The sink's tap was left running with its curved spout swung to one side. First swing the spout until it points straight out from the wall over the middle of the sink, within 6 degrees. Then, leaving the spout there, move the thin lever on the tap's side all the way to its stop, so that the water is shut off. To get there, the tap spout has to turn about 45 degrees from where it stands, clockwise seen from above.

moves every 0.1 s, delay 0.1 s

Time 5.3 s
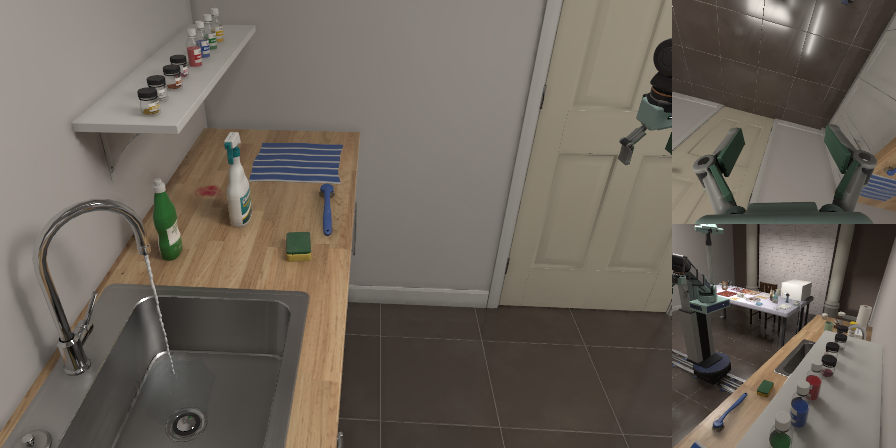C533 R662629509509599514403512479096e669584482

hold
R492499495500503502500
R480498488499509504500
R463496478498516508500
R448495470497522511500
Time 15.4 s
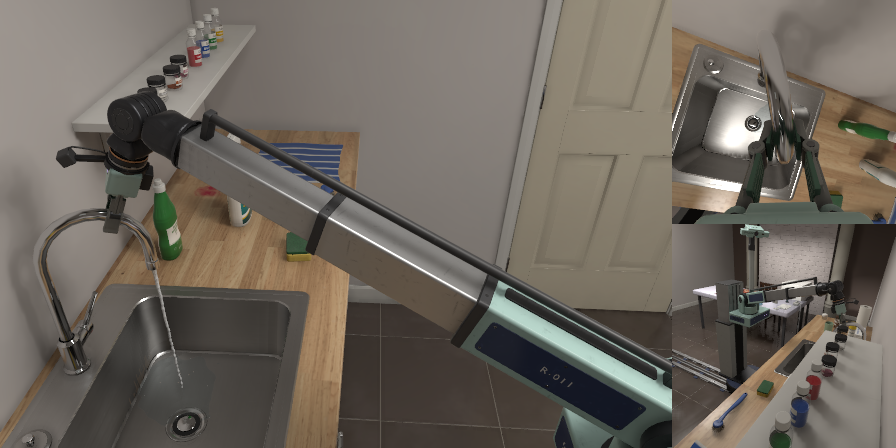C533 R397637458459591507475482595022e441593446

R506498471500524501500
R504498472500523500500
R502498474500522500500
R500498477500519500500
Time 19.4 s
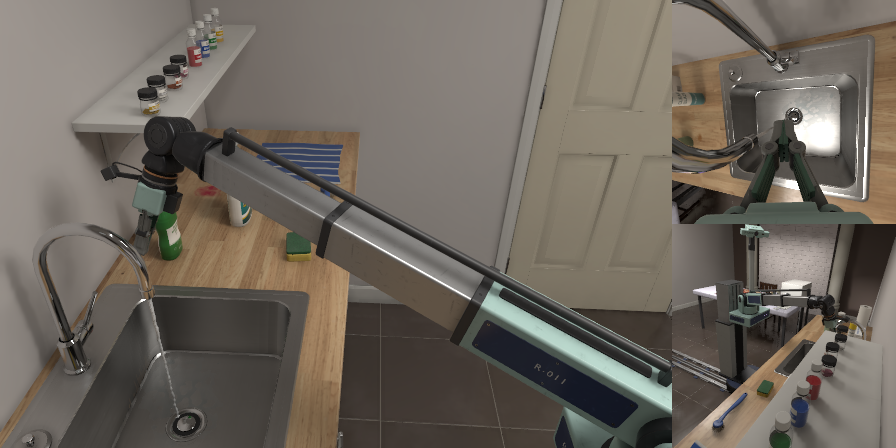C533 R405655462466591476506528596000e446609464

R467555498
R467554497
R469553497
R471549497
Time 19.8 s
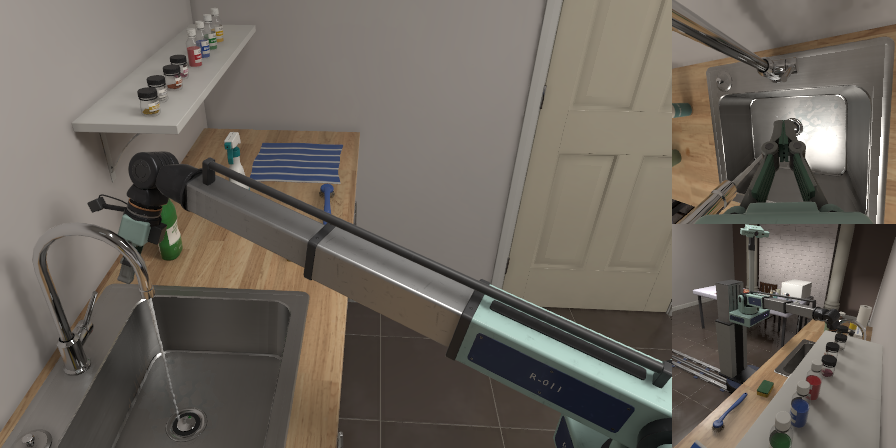C533 R393674462466591475506529596000e436625464

R476542497
R481534497
R487522498
hold
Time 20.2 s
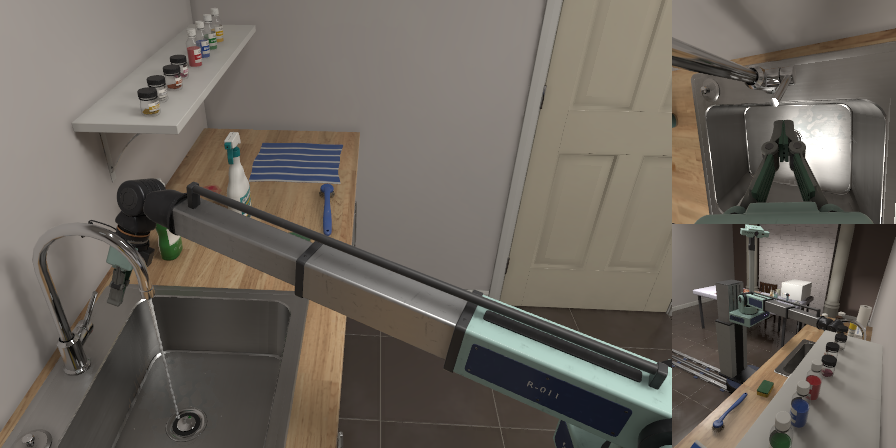C533 R386688461466591475507529596000e428637464

hold
hold
hold
R493497500
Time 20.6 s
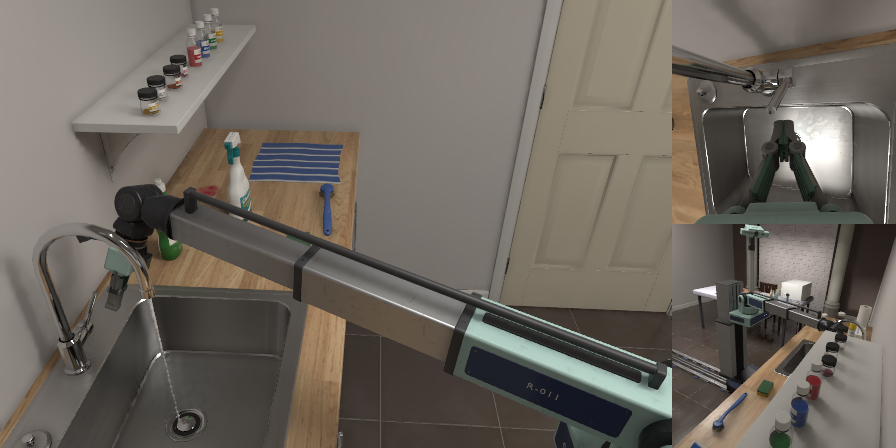C533 R385690461466591475507529596000e426640463

R486494499
R480491499
R477491500
R477491501
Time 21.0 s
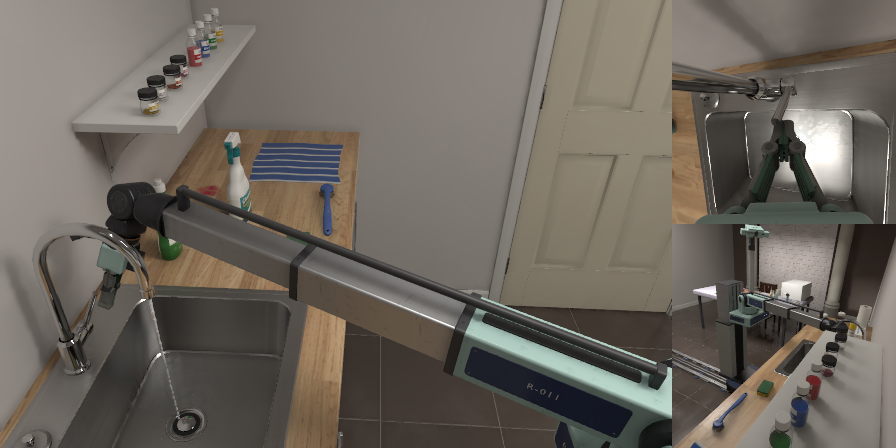C533 R381688460466591475506529596000e423639463

R476492501
R476494501
R477495501
R481497501
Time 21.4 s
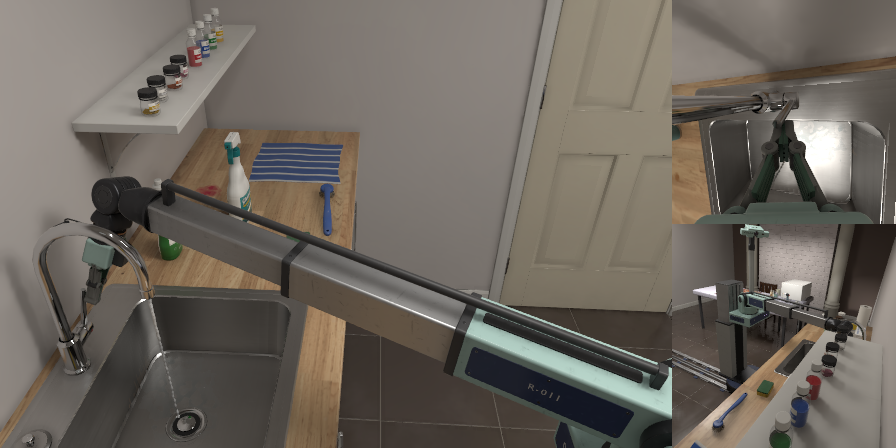C533 R374685461466591475507529596000e416636464

R484498501
hold
hold
R493500500500500501500
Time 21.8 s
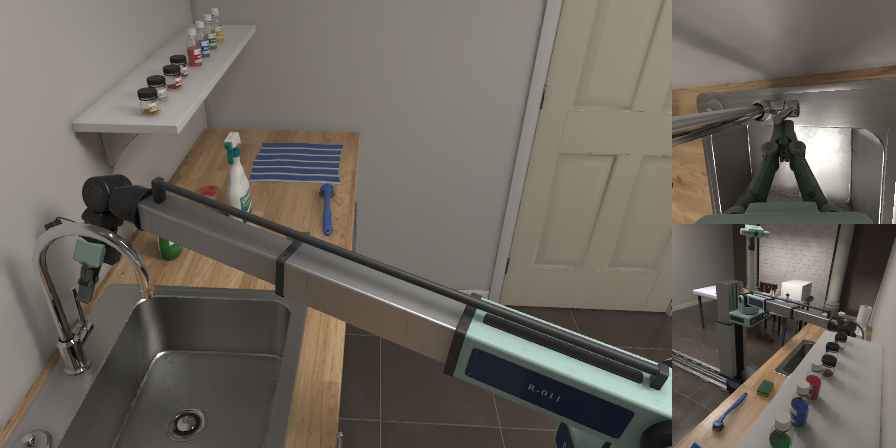C533 R371685461467591475507529596000e412636464

hold
hold
R505497505
R517493509
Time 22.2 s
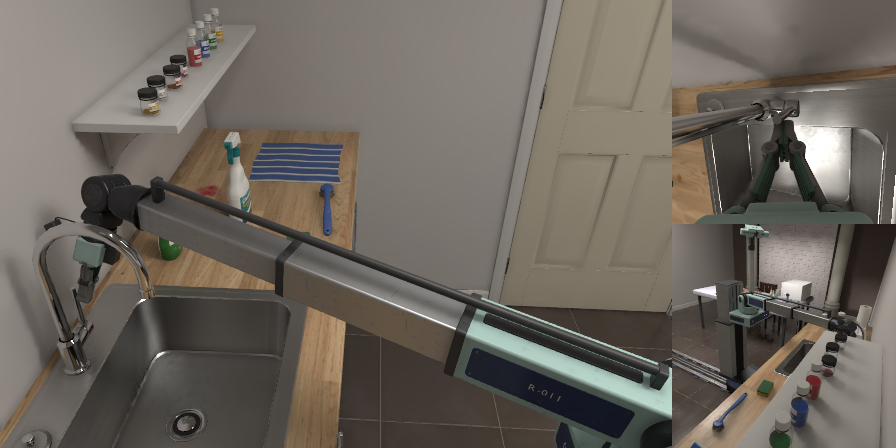C533 R371685461468591475506529596000e411635465

R534487515
R549482518500500501513
R556477520
R558473520500500500540
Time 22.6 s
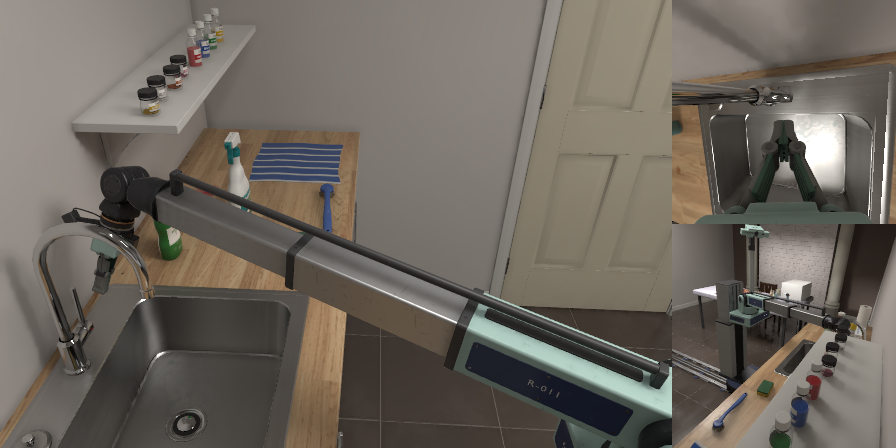C533 R379682465466591475506529596000e420633467

R557470519500500500534
R556469518500500500540
R555467517
R554465517500500500537
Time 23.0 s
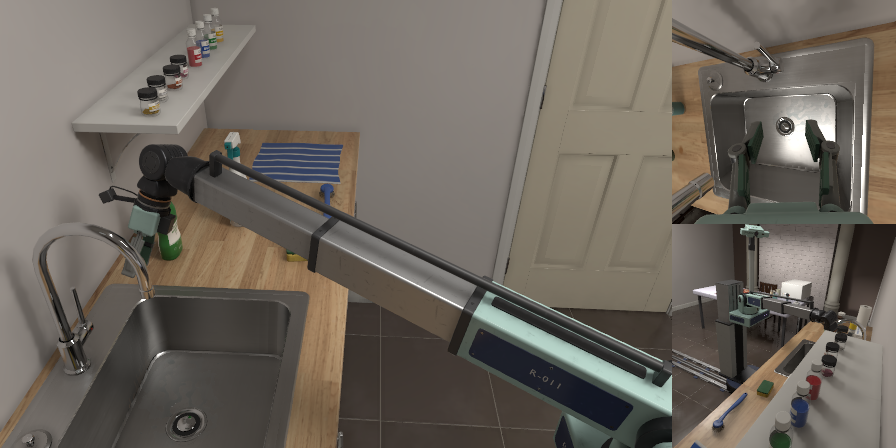C533 R399671471466591475506529596065e437625472

R553464516
R551463516500500500511
R546466513
R540470512
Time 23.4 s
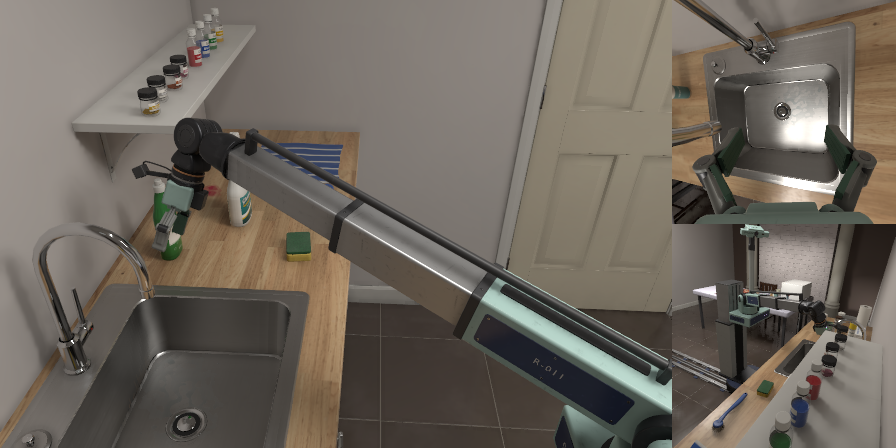C533 R416660476465590475506529596096e454615476

R527480507
hold
R505496502
R501499501
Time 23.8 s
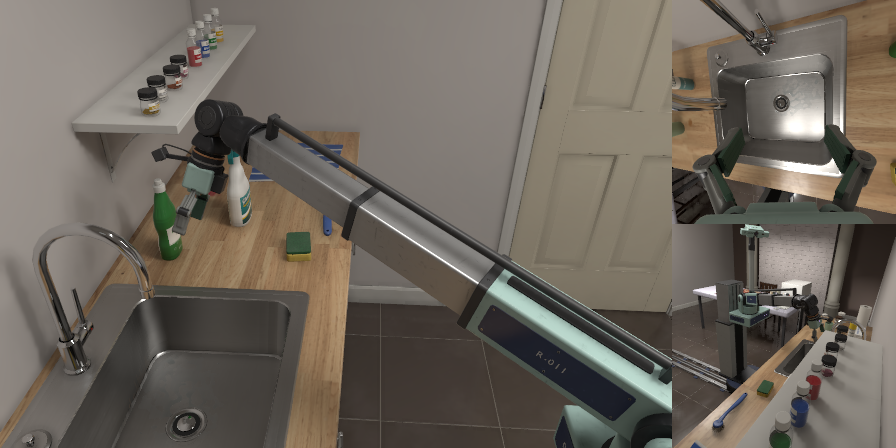C533 R424654479465590475506529596096e463608478

hold
hold
hold
hold
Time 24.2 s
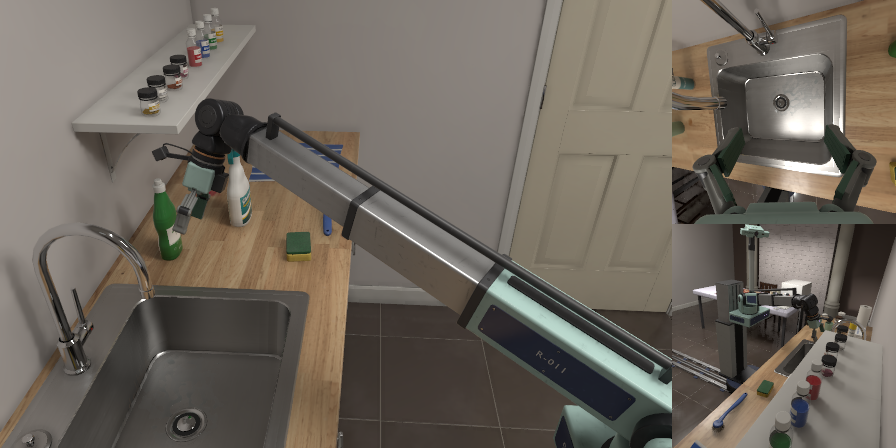C533 R424653479466591475506529596096e463608479

hold
hold
hold
hold
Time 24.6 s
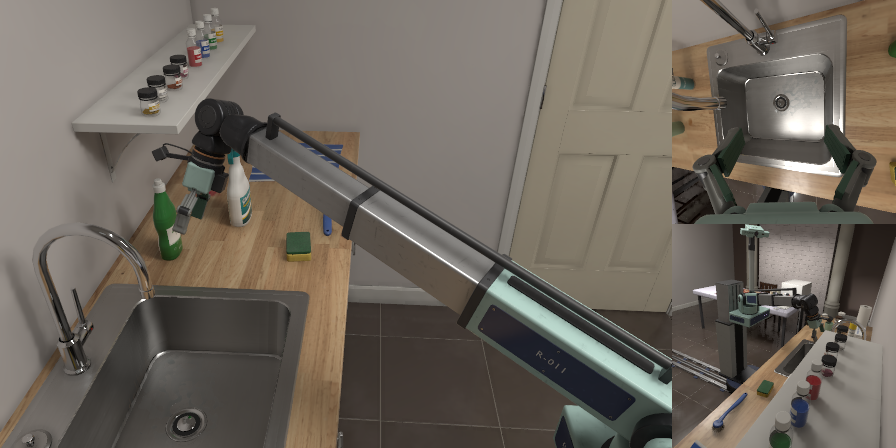C533 R424653479466591475506529596096e463608479

hold
hold
hold
hold
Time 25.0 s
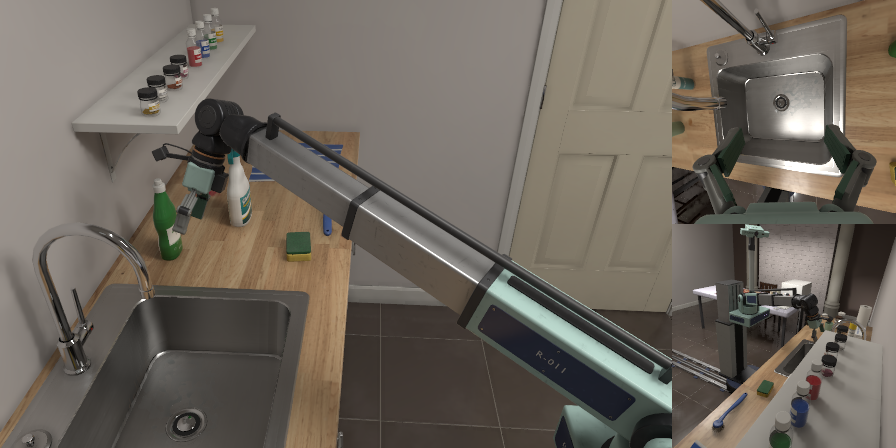C533 R424653479466591475506529596096e463608479

hold
hold
hold
hold
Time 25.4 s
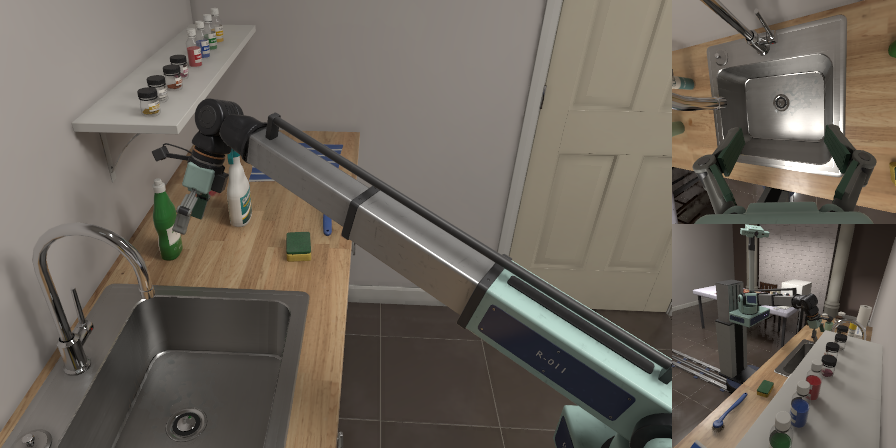C533 R424653479466591475506529596096e463608479

done
